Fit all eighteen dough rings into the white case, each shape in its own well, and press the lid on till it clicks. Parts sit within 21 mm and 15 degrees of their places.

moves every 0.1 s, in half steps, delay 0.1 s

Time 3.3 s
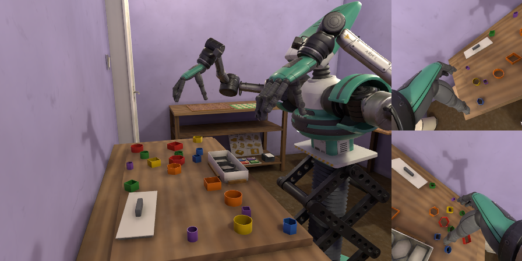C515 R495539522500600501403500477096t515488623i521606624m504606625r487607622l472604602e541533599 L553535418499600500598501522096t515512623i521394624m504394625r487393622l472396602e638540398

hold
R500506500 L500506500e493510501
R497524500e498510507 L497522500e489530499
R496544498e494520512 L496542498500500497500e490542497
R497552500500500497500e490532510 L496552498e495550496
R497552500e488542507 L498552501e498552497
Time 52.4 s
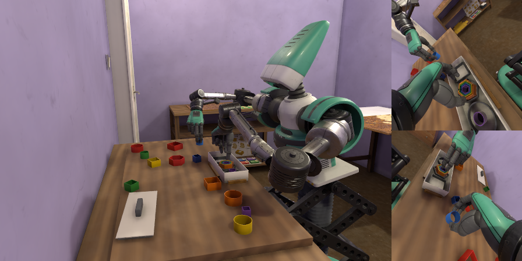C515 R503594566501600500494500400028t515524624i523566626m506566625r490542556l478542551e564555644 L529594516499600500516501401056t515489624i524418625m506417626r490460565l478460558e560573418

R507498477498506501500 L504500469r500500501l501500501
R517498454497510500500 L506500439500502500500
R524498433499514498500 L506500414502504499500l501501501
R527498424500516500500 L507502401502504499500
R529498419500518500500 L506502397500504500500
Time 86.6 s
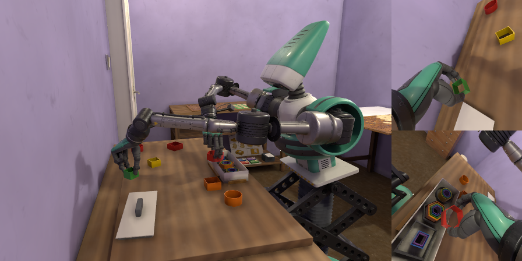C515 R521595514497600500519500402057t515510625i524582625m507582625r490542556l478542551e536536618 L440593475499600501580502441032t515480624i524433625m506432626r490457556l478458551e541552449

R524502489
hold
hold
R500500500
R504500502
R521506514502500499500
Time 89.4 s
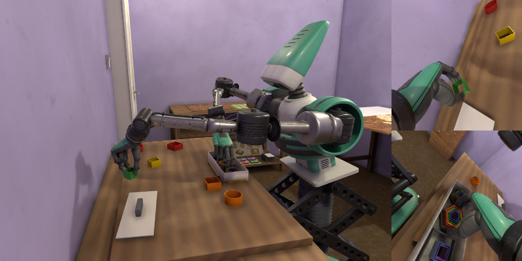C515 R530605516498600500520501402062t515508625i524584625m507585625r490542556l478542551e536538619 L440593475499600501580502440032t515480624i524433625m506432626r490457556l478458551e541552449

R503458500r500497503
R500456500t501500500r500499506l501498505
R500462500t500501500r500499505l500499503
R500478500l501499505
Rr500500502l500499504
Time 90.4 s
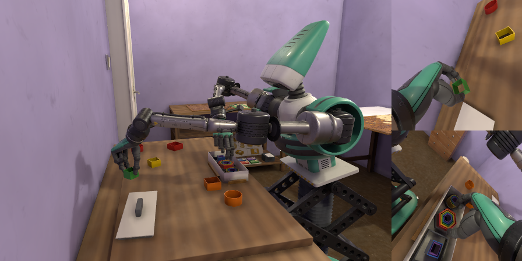C515 R529596516499600500519500402067t515506625i524588625m507588625r490540565l478539559e537536621 L440593475499600501580502440032t515480624i524433625m506432626r490457556l478458551e541552449

R429500517500532500500
R415498518498538501500
R409496520498538501500e505496504
R410498522500538500500e503492500
R411498519500538500500e498492494
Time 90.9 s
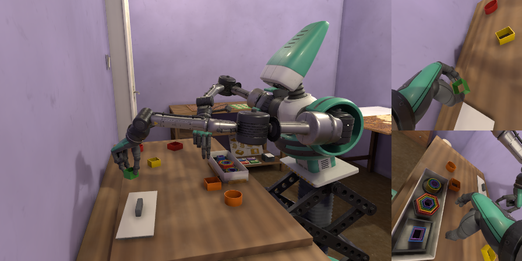C515 R506596521499600500484500401081t515499625i524595625m507595625r490540566l478539559e539535622 L440593475499600501580502441032t515480624i524433625m506432626r490457556l478458551e541552449

R412498518500538500500e495490491 L504498502t500489498
R418498518500536500500 L521498514500498500500e516486455
R424498516498534501500 L539498528500494500500e530476428
R424498516498536501500 L559502540500490500500
R418498518500536500500 L576498552500486500500
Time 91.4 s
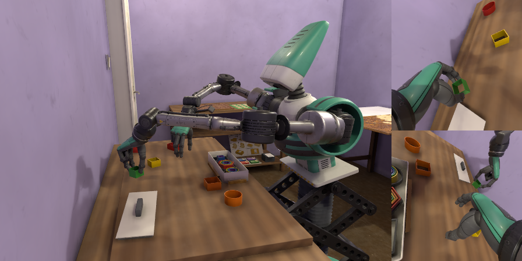C515 R483596526500600500452500412081t515499625i524595625m507595625r490540566l478539559e537533619 L448593481498600501583502444032t514480624i524433625m506432626r490457556l478458551e546548437

R414500519500538500500 L585500561500484500500
R411500519500540500500e483486468 L588502564502482499500e533454461
R414500519501538502500e480494468 L588502564502480499500e527450476
R419500517500534503500e478510472 L589500562502480499500e521452488
R434504513498528501500 L588500564503478498500e520452500
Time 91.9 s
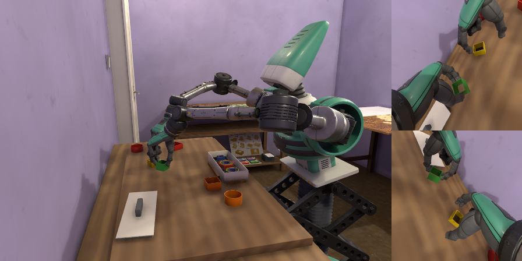C515 R460596531500600500425500434081t515499625i524595625m507595625r490540566l478539559e532533611 L471594496497600501591503459032t514480624i524433625m506432626r490457556l478458551e555535427

R450506511500522500500 L588500564503476498500e510458513
R469504506501514502500 L588498564502474499500e506462518
L588500561500472497500e501464527
R498500501500502500500 L586500562500472497500e494468538
L585498563502470499500e491466547
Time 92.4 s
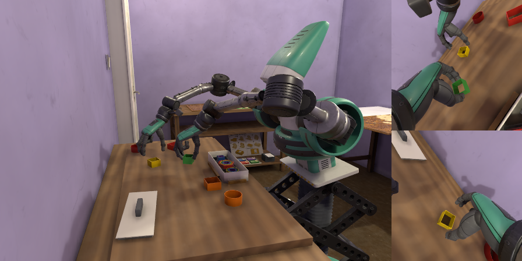C515 R452597533500600500418500443081t515499625i524595625m507595625r490540566l478539559e530533607 L492594511498600501598502480032t514480624i524433625m506432626r490457556l478458551e557527430

L586500562502468499500e489468557
L586500562502468499500e487470568
L582500560500468497500e486474574
L577500557500468497500e489476577
L566500545502472499500
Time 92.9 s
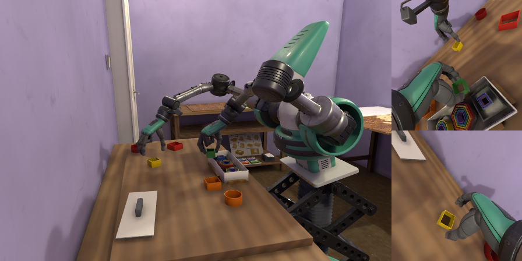C515 R452597533500600500418500443081t515499625i524595625m507595625r490540566l478539559e530533607 L515594527498600502600502509032t514480624i524433625m506432626r490457556l478458551e554518446

L550500535500478500500
L529500521500488500500
L512500509
hold
L500500500500500497500
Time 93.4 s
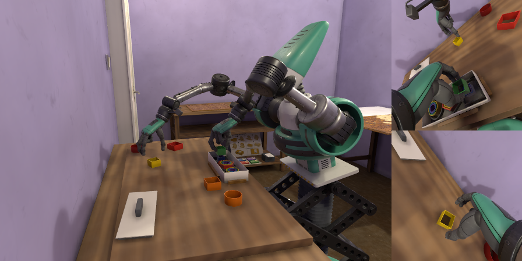C515 R452597533500600500418500443081t515499625i524595625m507595625r490540566l478539559e530533607 L524594533497600502597502522032t514480624i524433625m506432626r490457556l478458551e553516458

hold
hold
L497498490498498501500
L496498475496498501500
L496500475
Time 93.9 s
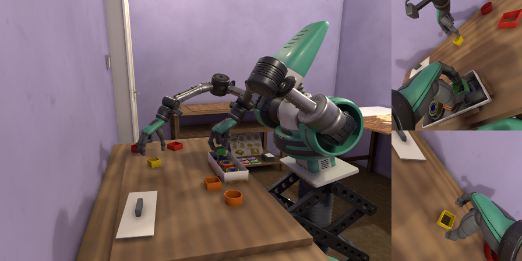C515 R452597533500600500418500443081t515499625i524595625m507595625r490540566l478539559e530533607 L524594532498600501597502523032t514480624i524433625m506432626r490457556l478458551e553516458

L497500487497500500500
Lt502489498
hold
Ri500499500m500499500
R502508499t500506500i500494500m500494500 L504502515
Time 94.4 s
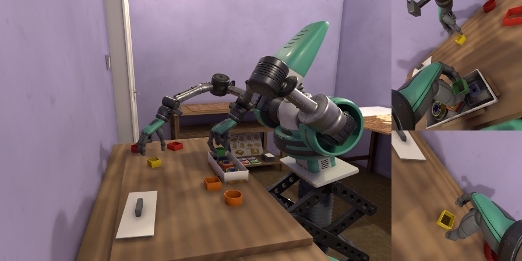C515 R452597533500600500418500443081t515499625i524595625m507595625r490540566l478539559e530533607 L523594529498600499597502523032t515480624i524433625m506432626r490457556l478458551e554516455

R502522499t500511500i500488500m500488500 L509506538498498501500
R501534502500498500500t500511500i500488500m500488500 L508512539
R501540502t500511500i500488500m500488500 L504514522e498498527
R503538500t500510500i500488500m500488500 L501514504e500498510
R502526499t500510500i500489500m500489500 L500514497
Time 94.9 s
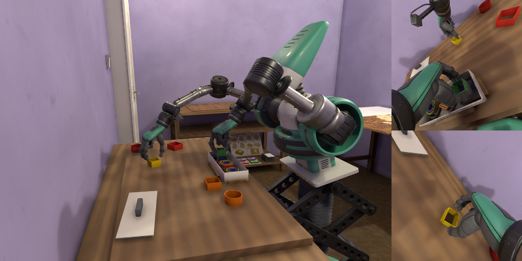C515 R453605533500600500418500442047t515515625i524576625m507577625r490540566l478539559e528536607 L525597536498600498597503524032t515480624i524433625m506432626r490457556l478458551e552516464

R500514500t500509500i500495500m500495500e496516505 L500518497
R500506500t500500499i500499500m499500500e498518507 L502518499e487520500
Rt501504499i499498499m499498499r500501499l501500499e499512506 L501520502500502500500e485524497
Rt501509498i499495499m500495498r500500497l501500497 L500520500e486524498
Rt501510498 L502514499e489518496
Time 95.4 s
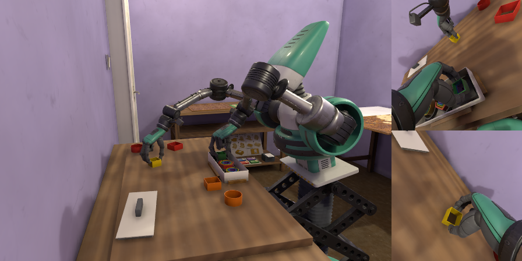C515 R453607533500600500418500442040t515517624i524572625m506573625r490540565l479539558e528539608 L525603536498600498597502523032t515480624i524433625m506432626r490457556l478458551e549521463

Rt501512498i500494499m500494498r500500497l501500497 L502506499
Ri500493499m500494499r500500497
Rr500500497l500500498 L500500500
Rr500500497l500500498
hold
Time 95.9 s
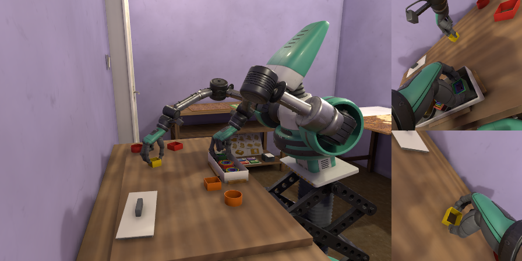C515 R453607533500600500418500442039t515518624i524572625m507572625r490540560l479539554e528539608 L525603535498600498597502523032t515480624i524433625m506432626r490457556l478458551e549522463

Ri499494499r500501497l500501498 Lt500489498
R500490500 Lt500495499i500503499m500502499
R500476500 L500500500t500501500i500499500m500499500
R500460500r500501499l500501499
R503452500 L500502500t500501500i500498500m500498500
R503454500 L500498500t500501500i500498500m500497500
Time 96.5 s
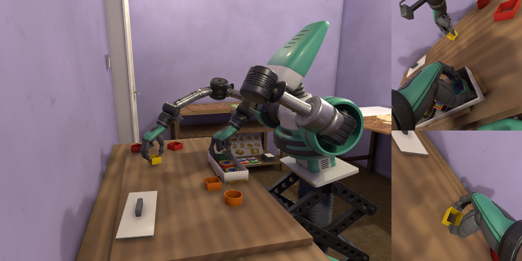C515 R453601533500600500418500442039t515518624i524572625m507572625r490541557l478541552e529537609 L525603535498600498597503523035t515482624i524432625m506432626r490457556l478458551e549522463

R500462500r499501499l500501499 L500494500t500502500i500497500m500496500
R500478500500500500500 L500482500m500496500
L500466500t500501500m500496501
R500498500 L500460500t500498500i500497500m500496500r500501502l500501501
L500464500t500497500r501503503l501503503
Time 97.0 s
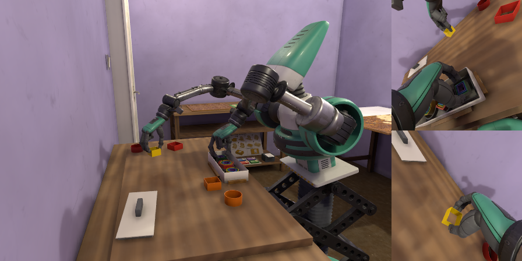C515 R453595533500600500418500442039t515518624i524572625m507572625r490542556l478542551e530536609 L525600535498600498597503523040t515484624i524429625m506428626r490457556l478458551e549521462

L500476500m500499500r500502506l500501504
L500490500r500501504l501501503
Lr500500503l500499504
Lr500500502
Li500499500r500500502l500500503
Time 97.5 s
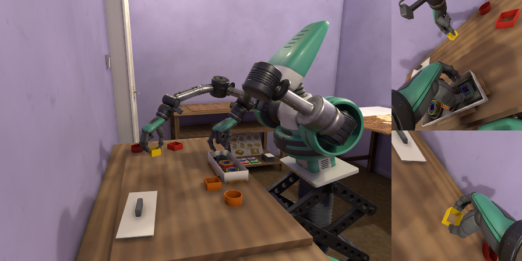C515 R453595533500600500418500442039t515518624i524572625m507572625r490542556l478542551e529536609 L525595535498600498597503523040t515481624i524426625m506426626r490460562l478460557e550519461

R516498501500494500500 L500500487t500506500i500494500m500494499r500500502
R538496501500482500500e514494522 L495500468t500511500i500488500m500488499r500500502
R561494501500472500500e523498536 L491500449t500516500i500484500m500484500r500500502
R576494499500466500500 L489500437t500517500i500483500m500483500l501500501
R582500502500464500500 L487502431t500513500i500488500m500488500e518502435
